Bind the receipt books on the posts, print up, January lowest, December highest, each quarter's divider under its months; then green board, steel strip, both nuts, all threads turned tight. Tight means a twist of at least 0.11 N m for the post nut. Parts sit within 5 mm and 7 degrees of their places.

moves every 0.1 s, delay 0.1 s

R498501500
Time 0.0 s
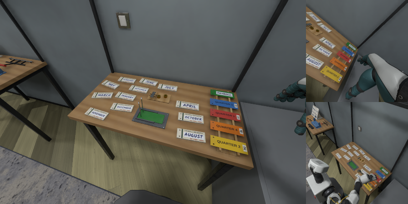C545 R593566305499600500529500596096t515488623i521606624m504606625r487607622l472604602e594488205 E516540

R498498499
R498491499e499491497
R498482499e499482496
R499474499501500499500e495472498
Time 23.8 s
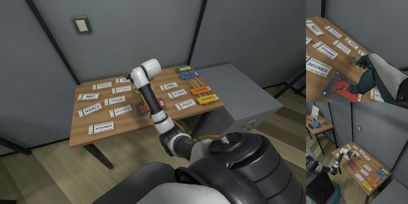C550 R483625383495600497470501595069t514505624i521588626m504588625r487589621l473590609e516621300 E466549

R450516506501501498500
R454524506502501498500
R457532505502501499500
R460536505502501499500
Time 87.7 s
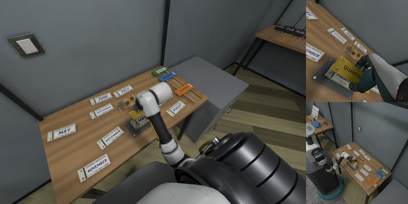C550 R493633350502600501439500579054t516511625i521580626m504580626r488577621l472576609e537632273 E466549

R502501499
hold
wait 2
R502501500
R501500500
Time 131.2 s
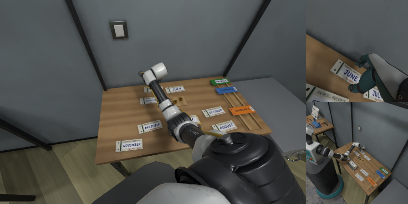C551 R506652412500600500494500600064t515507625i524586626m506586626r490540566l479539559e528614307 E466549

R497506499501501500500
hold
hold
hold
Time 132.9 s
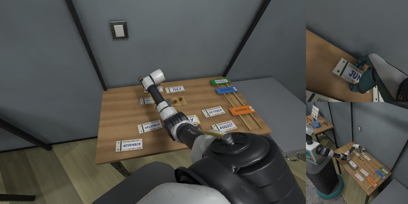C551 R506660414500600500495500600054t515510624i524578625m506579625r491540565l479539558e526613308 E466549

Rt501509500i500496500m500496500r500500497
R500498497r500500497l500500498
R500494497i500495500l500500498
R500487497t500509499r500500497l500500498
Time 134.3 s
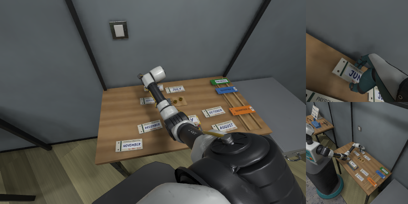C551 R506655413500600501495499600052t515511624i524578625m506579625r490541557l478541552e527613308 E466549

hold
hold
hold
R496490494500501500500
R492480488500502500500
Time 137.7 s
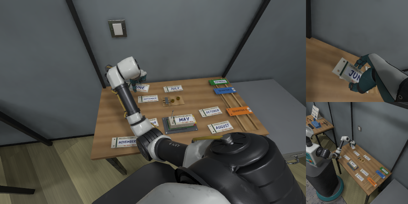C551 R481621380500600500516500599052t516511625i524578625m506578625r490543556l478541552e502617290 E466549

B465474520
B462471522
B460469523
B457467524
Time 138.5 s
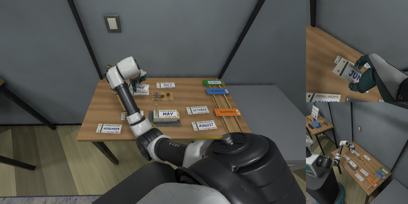C550 R480621381500600501516499599052t515511625i524578625m506578625r490543556l478541552e502617292 E466549

R500503502 B453467524
B454468523
B456470523
B459471523
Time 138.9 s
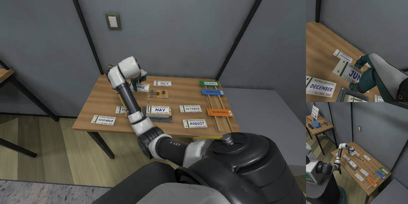C550 R482621384500600501516499599052t514511625i524578625m506579625r490543556l478541552e506617297 E466549

B462471522
B466472520
B470475518
B473477517
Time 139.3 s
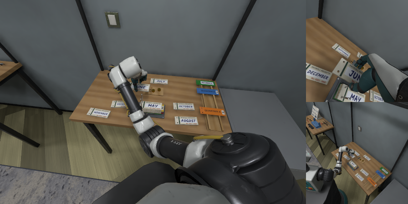C550 R482622386500600501516499599052t514511625i524578625m506579625r490543556l478541552e506617299 E466549

B477480514
B480484512
B484488509
B488491507
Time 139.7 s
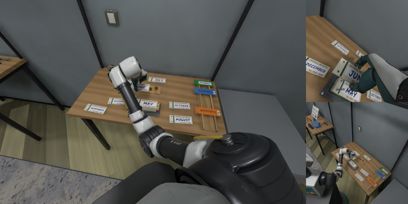C550 R482622385500600501516499599052t514511625i524578625m506579625r490543556l478541552e504617298 E466549

B493494504
R499501500t502509500
hold
hold
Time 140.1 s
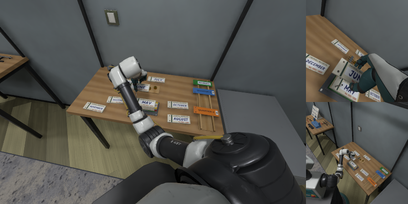C550 R482622385500600501516499599052t515511625i524578625m506579625r490543556l478541552e504617299 E466549

hold
hold
R500500497
R496504492500501500500t500509499
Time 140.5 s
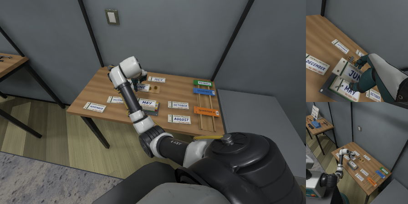C550 R483622385500600501516499599052t515511625i524578625m506579625r490543556l478541552e505617299 E466549

R491507487500502500500
R489511485500502500500
R490512487500502500500
R495512492
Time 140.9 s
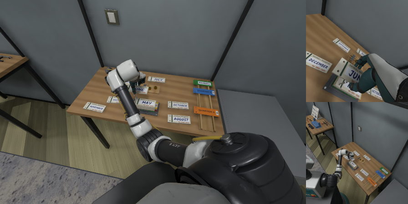C550 R479625381500600501518499598052t515511625i524578625m506579625r490543556l478541552e501619293 E466549

R498510496
R500509499
R500508499
R500507499
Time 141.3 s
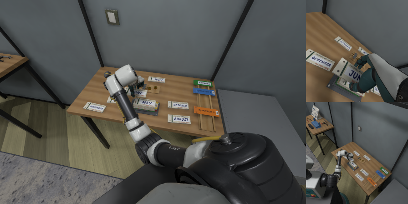C550 R478628380500600501519499598052t515511625i524578625m506578625r490543556l478541552e502620292 E466549

hold
hold
hold
R500497498t500511499i500495500m500495499
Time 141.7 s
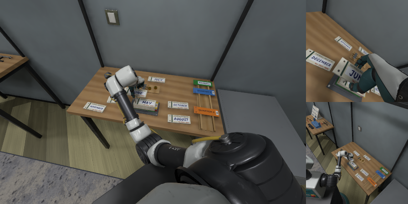C550 R478629381500600501519499598052t515511625i524578625m506578625r490543556l478541552e502620292 E466549

R502490498t500513499i500494500
R512489497m499494499
R524492495l500501499
R536497493500501500500i499494499
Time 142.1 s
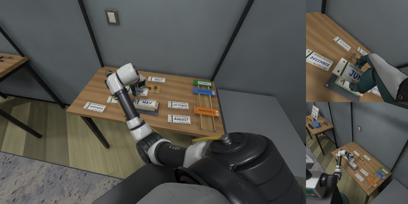C550 R483626379500600500519500598052t514512625i524578626m506578625r490543556l478541551e505621292 E466549

R541499492
R535501493
R524501495
R512500497
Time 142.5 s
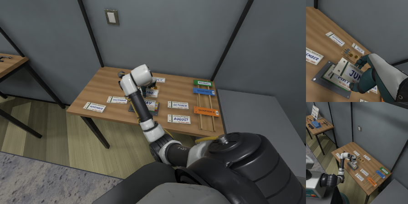C550 R496626377500600500520500598052t514512625i524578626m506578625r490543556l478542551e516625293 E466549

hold
hold
hold
hold
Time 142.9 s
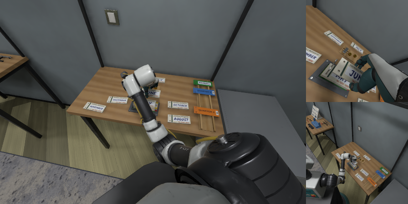C550 R498626377500600500520500598052t514512625i524578626m506578625r490543556l478542551e518625293 E466549

hold
R502501500
hold
hold
R500500499
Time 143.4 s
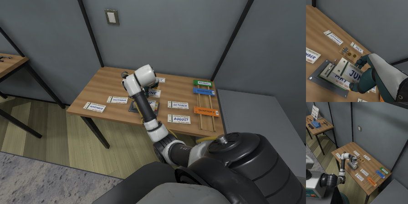C550 R498626377500600500520500598052t514512625i524578626m506578625r490543556l478542551e518625293 E466549

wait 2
R493501500
R487501501
R483502501501501500500
R485503500
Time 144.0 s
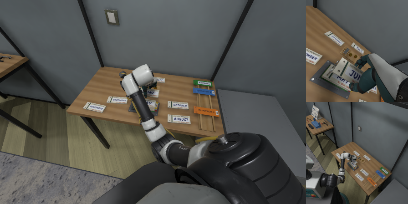C550 R494626378500600500520500598052t514512625i524578626m506578625r490543556l478542551e514624293 E466549

R490504500
R496505499500500501500
R500507499
R501507499
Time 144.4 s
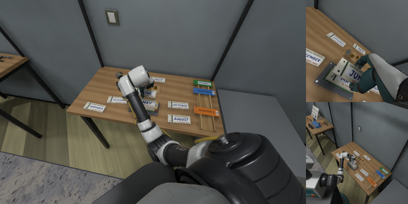C550 R492628378499600501521500598052t514512625i524578626m506578625r490543556l478542551e513624292 E466549

R500505499
hold
hold
hold
R500506498
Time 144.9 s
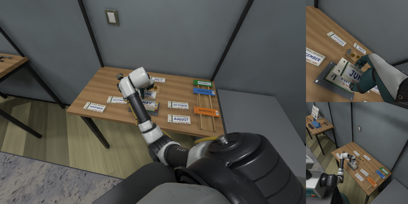C550 R492629378499600501521500598052t514512625i524578626m506578625r490543556l478542551e513625291 E466549

R500510498
R499509498
R499503499
hold
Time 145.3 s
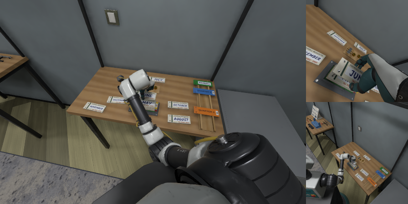C550 R492632378499600501521500598052t514512625i524578626m506578625r490543556l478542551e514625290 E466549

hold
R500510499
R500520499
R500528499
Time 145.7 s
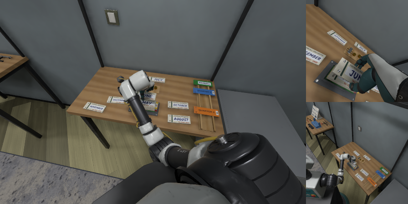C550 R492636378499600501521500598052t514512625i524578626m506578625r490543556l478542551e515626289 E466549

R500528499
R500526499
R499522498t501510499i500495499m500495498
R499514499t500503500i500498500m500498500
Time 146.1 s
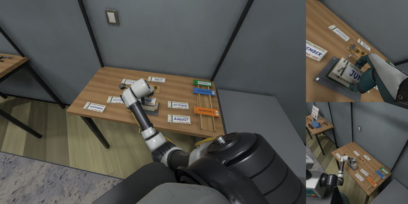C550 R492646378499600501521500598052t514511625i524578626m506578625r490543556l478542551e517628286 E466549

Rt500499500i500501500m500501500
R500501499t500497500i500504500m500504500
Rt500495500i500505500m500505500
Rt500495500i500508500m500507500r500499502l500498503
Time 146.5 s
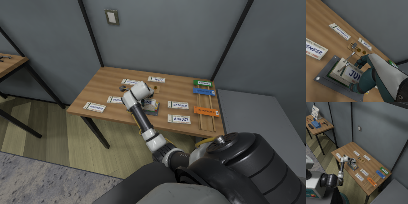C550 R492648378499600501521500598058t514508625i524581626m506582625r490543556l478542551e518628285 E466549

Rt501498500i500505500r500498506
Rt501501500r500499505l501498506
R502495500r500499503l500500504
R506486501r500500502l500500502
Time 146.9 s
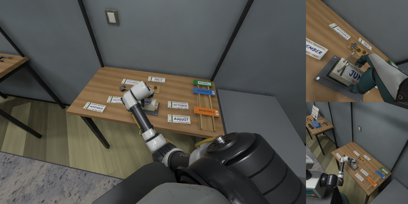C550 R492647378499600501521500598065t515507625i524586626m506587625r490541562l478540556e518628285 E466549

R519483505r500500502l500500502
R537490510r500500502
R551497515500499500500r500500502
R556500517500499501500r500500502l500500501
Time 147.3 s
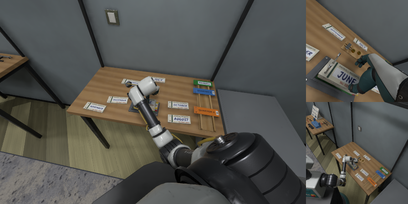C550 R505643383499600501520499598065t515507625i524586626m506587625r490541564l478540558e531628291 E466549

R556500516
R554500516500500501500r500499501l501500501
R554500516r500499501
R555501516501500501500
